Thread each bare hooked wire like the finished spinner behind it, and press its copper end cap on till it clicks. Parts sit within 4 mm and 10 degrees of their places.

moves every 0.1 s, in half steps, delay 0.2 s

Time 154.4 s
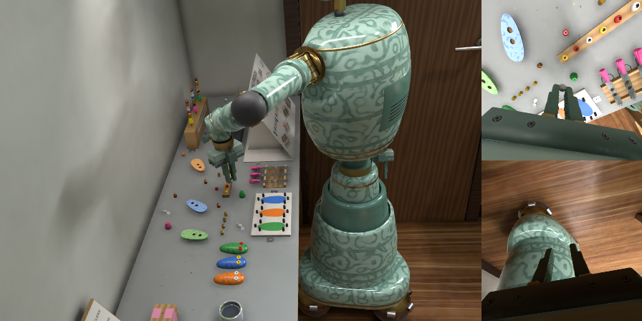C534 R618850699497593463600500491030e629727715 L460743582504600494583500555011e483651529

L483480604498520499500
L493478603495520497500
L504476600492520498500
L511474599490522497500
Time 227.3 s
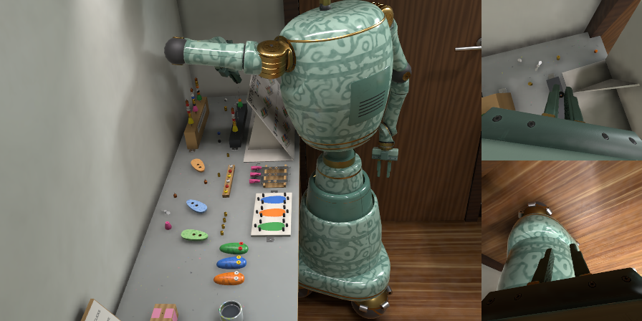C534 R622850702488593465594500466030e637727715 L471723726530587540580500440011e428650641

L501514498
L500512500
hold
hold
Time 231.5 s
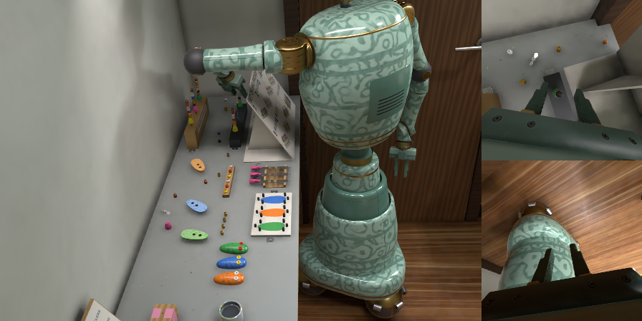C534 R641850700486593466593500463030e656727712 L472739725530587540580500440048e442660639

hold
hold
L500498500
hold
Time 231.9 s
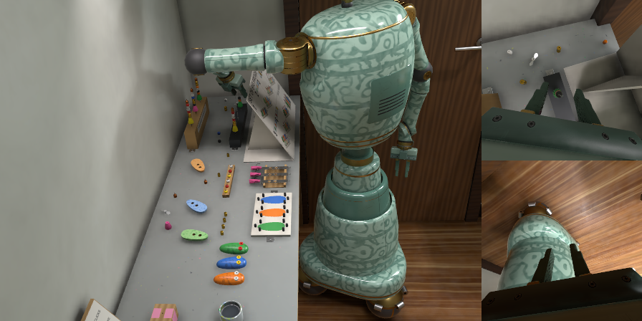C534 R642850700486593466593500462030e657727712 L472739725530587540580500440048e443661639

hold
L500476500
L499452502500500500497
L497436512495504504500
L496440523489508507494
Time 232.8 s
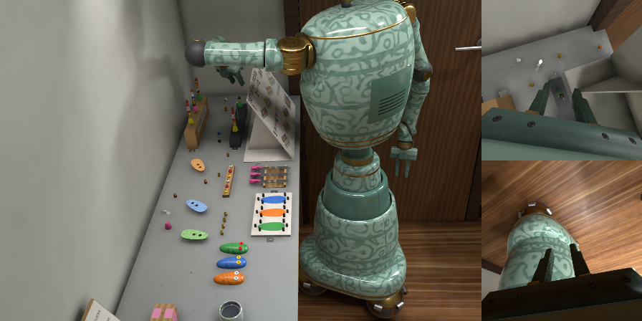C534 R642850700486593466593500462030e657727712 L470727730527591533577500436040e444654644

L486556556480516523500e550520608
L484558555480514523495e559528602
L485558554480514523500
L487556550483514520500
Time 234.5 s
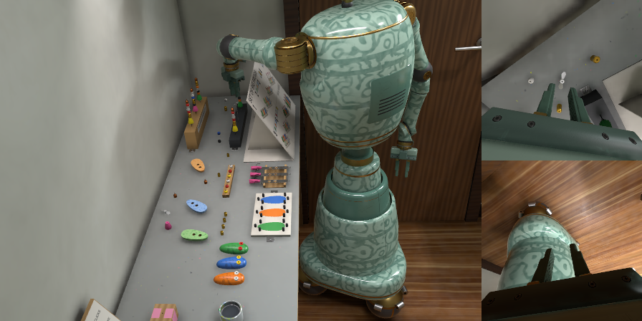C534 R642850700486593466593500462030e657727712 L465753753500600500561499421025e471671687

L501528498
L500516500
L500506500
L500502500
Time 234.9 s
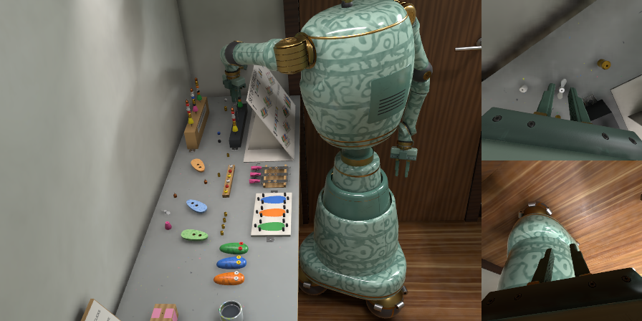C534 R642850700486593466593500462030e657727712 L465763753501600500563499422025e474678688

hold
hold
hold
L501498498500500500475
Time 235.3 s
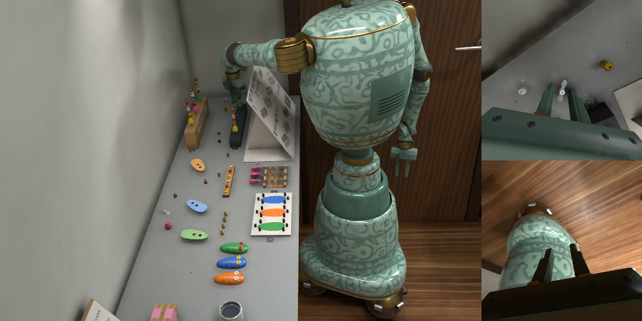C534 R642850700486593466593500462030e657727712 L465764753500600500563500422025e475679689

hold
L498500499
hold
hold
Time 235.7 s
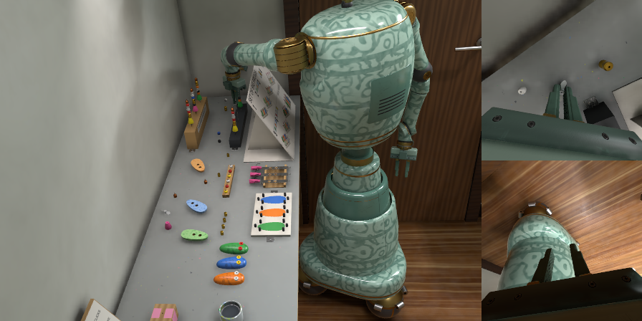C534 R642850700486593466593500462030e657727712 L465764753500600500563500422009e475679689

hold
L500474500
L501446498500498500500e473450491
L501420491500492500500e462426482
L502412480500484500500
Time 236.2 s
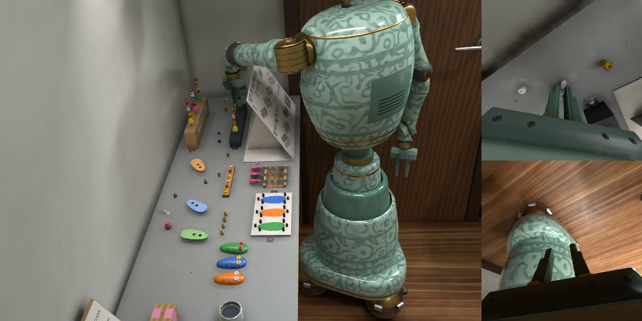C534 R642850700486593466593500462030e657727712 L465764753500600500563499422009e474677688

L504422470500474500500
L505440459498468499500
L506450455498464499500
L506452455498462499500e467458458
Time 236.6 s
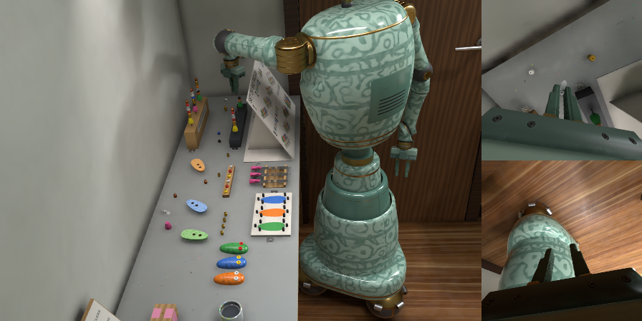C534 R642850700486593466593500462030e657727712 L465746750500600501571501429009e465662683

L506452457498462499500e471462458
L506452457500464500500
L505452456500464500500
L505452456498462499500
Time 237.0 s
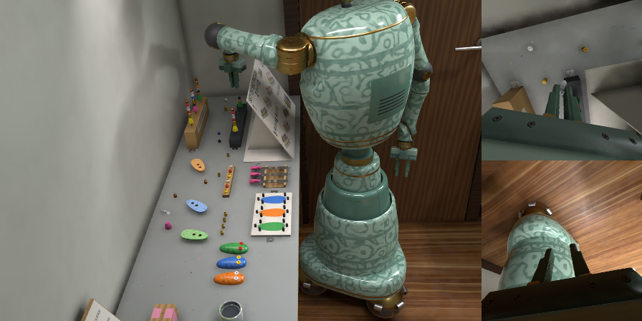C534 R642850700486593466593500462030e657727712 L466736741500600500587500450009e458652675

L505454456498462499500e480474458
L507460460498466499500
L504478470500474500500
L502496480500484500500
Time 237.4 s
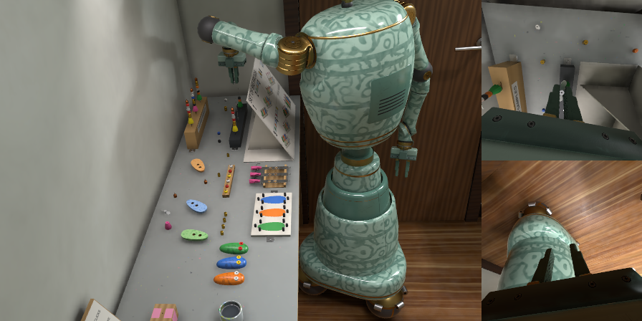C534 R642850700486593466593500462030e657727712 L467728733500600500596500472009e454644666

L502502489500492500500
L500502496
hold
hold
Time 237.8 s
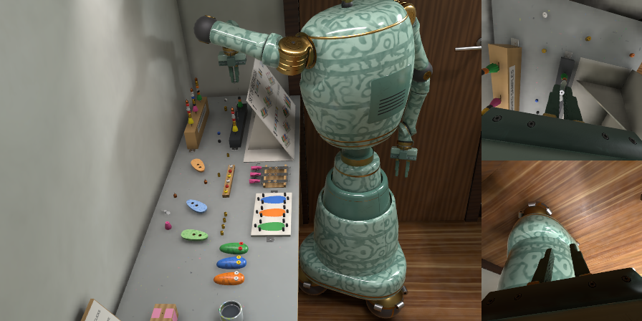C534 R642850700486593466593500462030e657727712 L468724727500600500599500488009e452642662

hold
L506500490
L513502482
L513502482
L509504489
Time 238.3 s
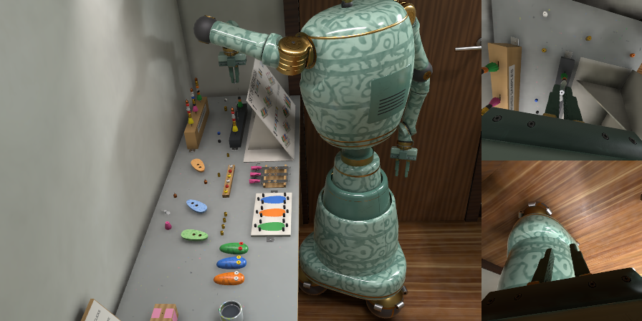C534 R642850700486593466593500462030e657727712 L468724727500600500599500488009e452642661

L503506495
L501508498
L500508500
L500508500
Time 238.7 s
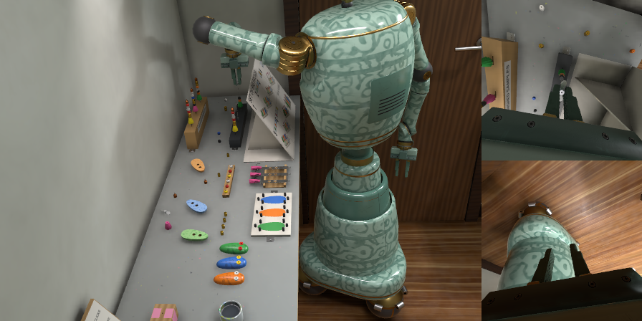C534 R642850700486593466593500462030e657727712 L470725724500600500599500488009e452642660

L500510500
L501510498
L501508498
hold
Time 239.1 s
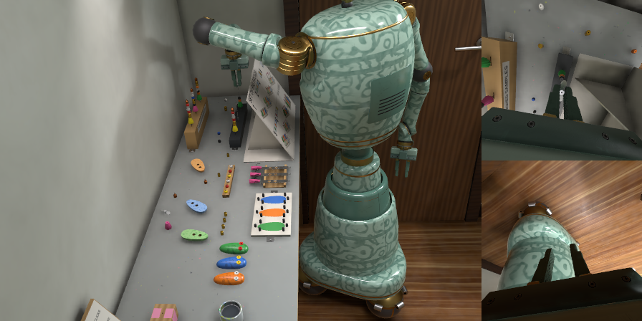C534 R642850700486593466593500462030e657727712 L470727724500600500599500488009e451643660

hold
L500498500
L500502500
L500522500
L501546498e494542506
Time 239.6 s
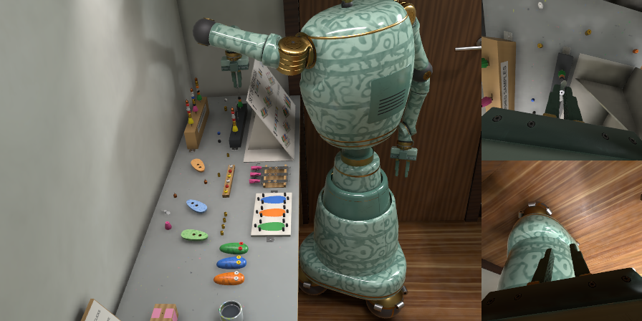C534 R642850700486593466593500462030e657727712 L470728724500600500599500488009e451643661

L501552498e494546506
L500546500500498500513
L500526500
L501510498500500500500
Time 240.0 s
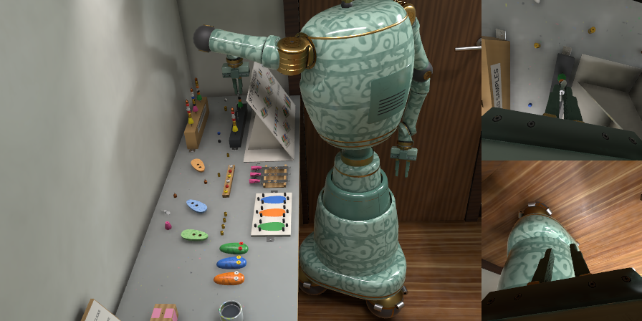C534 R642850700486593466593500462030e657727712 L470737724500600500599500488011e451650662

hold
hold
hold
L500470500
L500440500
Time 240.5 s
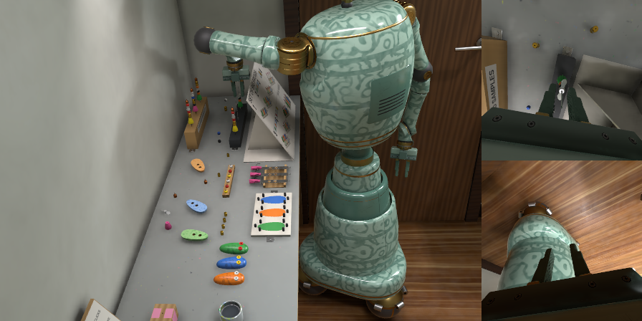C534 R642850700486593466593500462030e657727712 L470740724500600500599500489022e451652662

L502412501
L503400499
L501392498
L502390501
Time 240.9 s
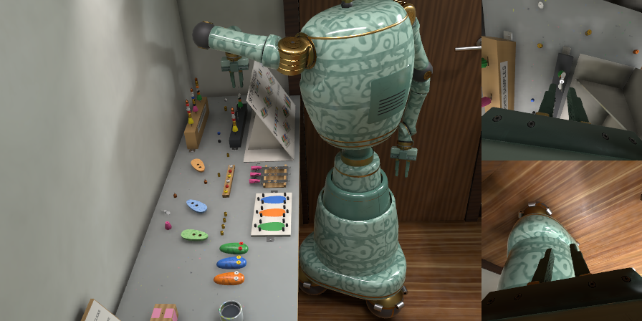C534 R642850700486593466593500462030e657727712 L470726724500600500599500489022e451646660

L513392505
L528400512
L554418522e534444522
L577440531
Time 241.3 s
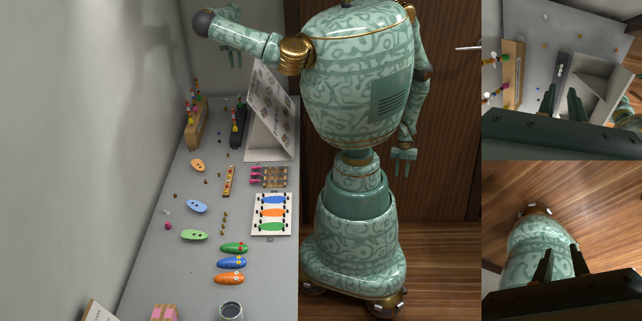C534 R642850700486593466593500462030e657727712 L472704725500600500599500489022e452635656

L593466536
L601486538500500500503
L600504540
L598516539
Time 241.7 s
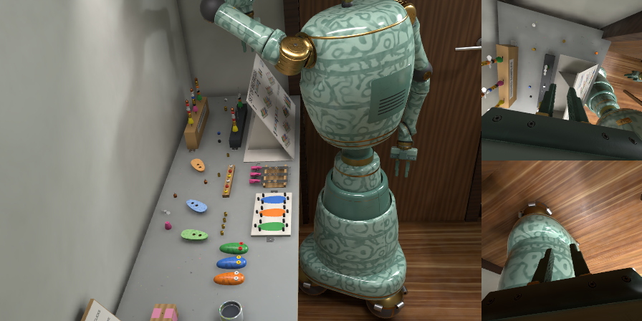C534 R642850700486593466593500462030e657727712 L488693731500600500599500489022e460625664

L593538536
L583558532
L566578525e536534553
L547592518e528542547
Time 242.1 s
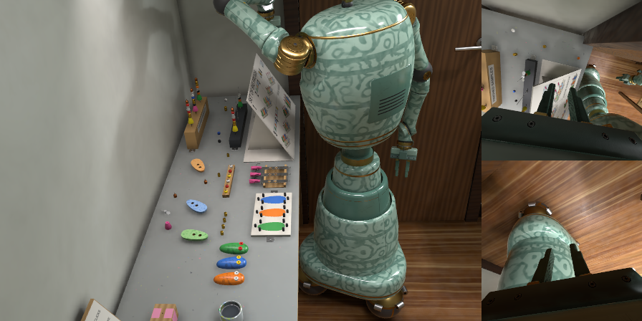C534 R642850700486593466593500462030e657727712 L509698739499600499599500489025e471624677

L532602512
L525606508
L519608507
L518608506
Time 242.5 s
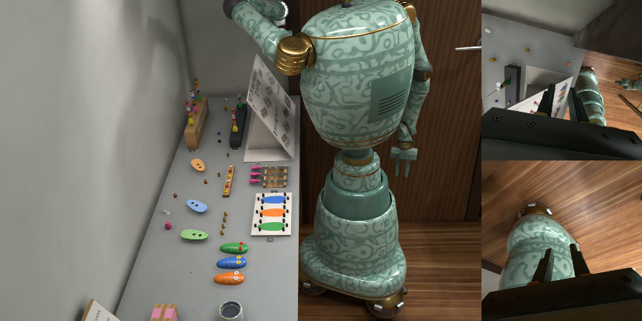C534 R642850700486593466593500462030e657727712 L519718742500600499599500489025e478633688

L518606506
L517602507
L511582504
L506558501
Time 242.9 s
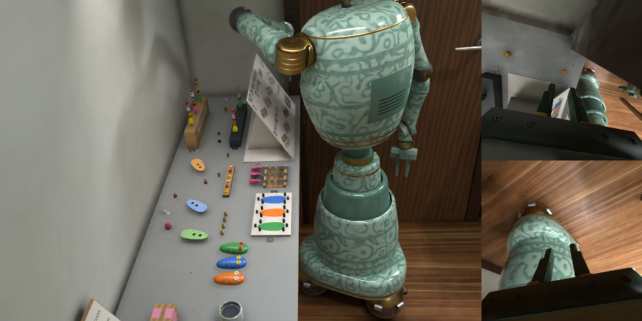C534 R642850700486593466593500462030e657727712 L523740744500600499599500489025e482648695

L500530500
hold
hold
hold
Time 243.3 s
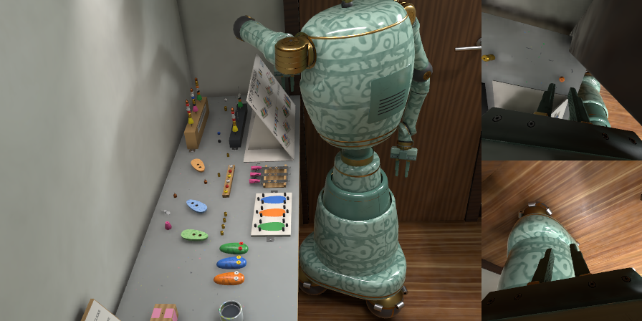C534 R642850700486593466593500462030e657727712 L524750744500600500599500489025e485657697

L500520500
L500540500e512524507
L503552499
L502548501
L501540498
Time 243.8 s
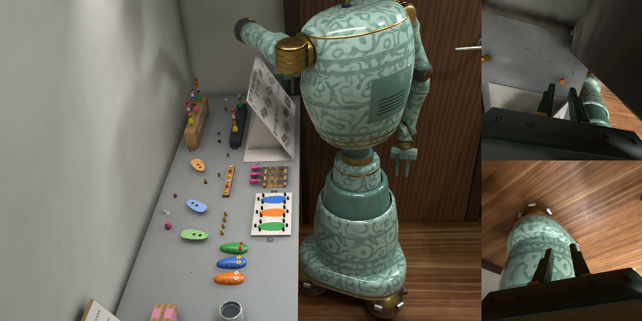C534 R642850700486593466593500462030e657727712 L524755744500600500599500489025e486660698

L498528499e501530498
L500516500e496524495
L500508500e496518495
Le497510498
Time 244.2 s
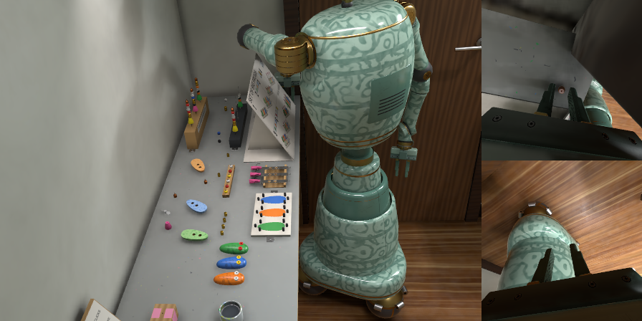C534 R642850700486593466593500462030e657727712 L524763744500600500599500489025e487667698

hold
hold
hold
L500498500500500500475
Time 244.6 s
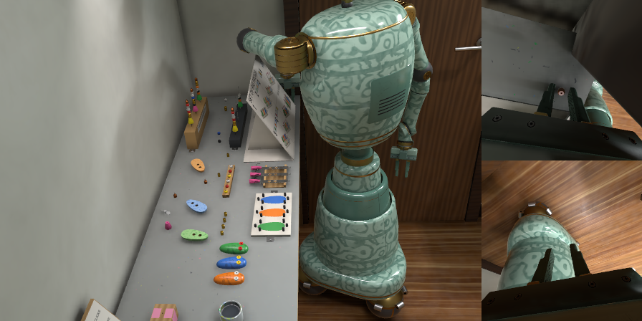C534 R642850700486593466593500462030e657727712 L525765744500600500599500489025e486669698

hold
hold
hold
L499500497
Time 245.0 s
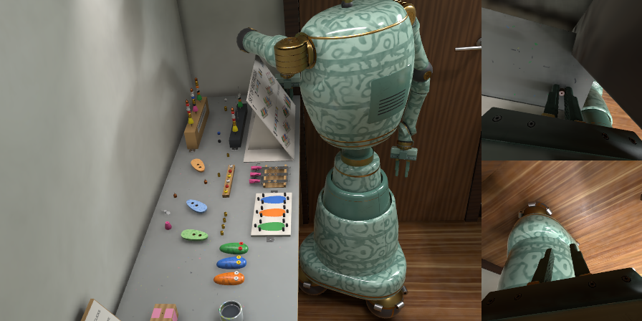C534 R642850700486593466593500462030e657727712 L525764745500600500599500489011e486669698

hold
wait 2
L500472500
L500442500
L500416500
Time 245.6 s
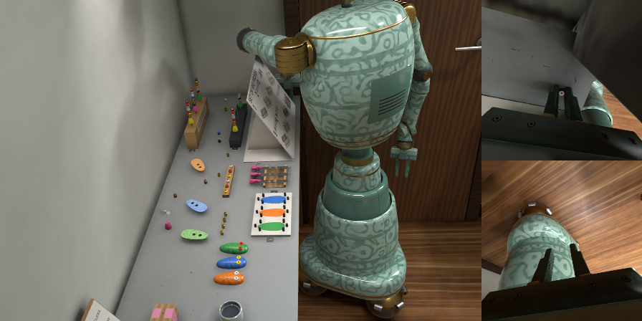C534 R642850700486593466593500462030e657727712 L524764744500600500599500489011e486669698

L503402499
L500394500
L500392500
L500392500
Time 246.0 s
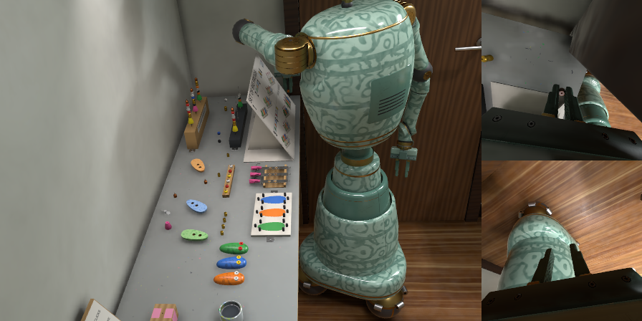C534 R642850700486593466593500462030e657727712 L524749744500600500599500489011e483658696

L500392500
L491396499e496432479
L477400500
L453410501
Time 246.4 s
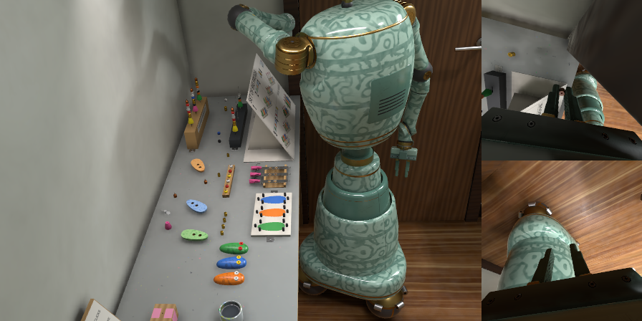C534 R642850700486593466593500462030e657727712 L524726745500600500599500489011e481644693

L431426499
L412450500
L401470500
L395490497
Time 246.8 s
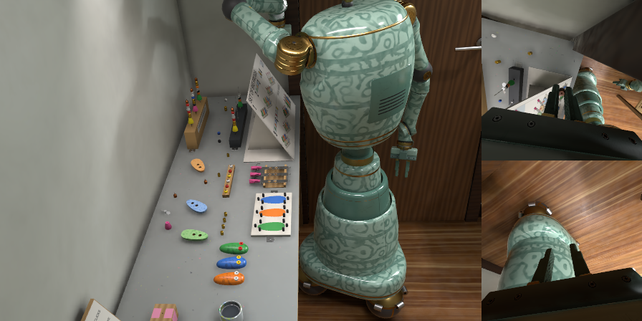C534 R642850700486593466593500462030e657727712 L517709745500600500599500489011e476633686

L394500496
L396510488
L399520478
L413536463
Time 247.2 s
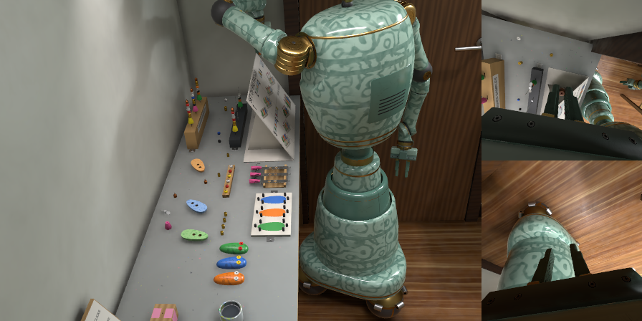C534 R642850700486593466593500462030e657727712 L497704745501600500599499489011e467635679

L430550450
L453560438e459524448
L470564436e465524449
L484556451e476522465
